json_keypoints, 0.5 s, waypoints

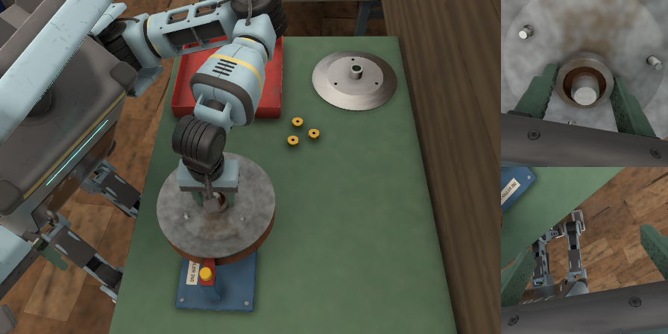R 354 -247 355, 0 0 -100, 0 -100 0, 110. L 412 84 144, 0 0 -100, -90 -44 0, 56. Base. Camera 712 -210 882, -31 45 -84, 87 49 -6
{"right": {"points": [354.4, -247.3, 475.0, 354.5, -182.3, 355.0, 354.4, -312.3, 355.0]}, "left": {"points": [412.3, 84.6, 263.6, 378.4, 67.8, 143.6, 446.4, 101.1, 143.6]}, "base": [0.0, 0.0, 0.000]}

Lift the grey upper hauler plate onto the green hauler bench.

{"right": {"points": [354.3, -247.3, 475.2, 354.4, -182.3, 355.2, 354.4, -312.3, 355.2]}, "left": {"points": [436.2, 108.1, 313.2, 408.6, 90.8, 193.1, 465.1, 124.2, 193.3]}, "base": [0.1, 0.0, 0.000]}
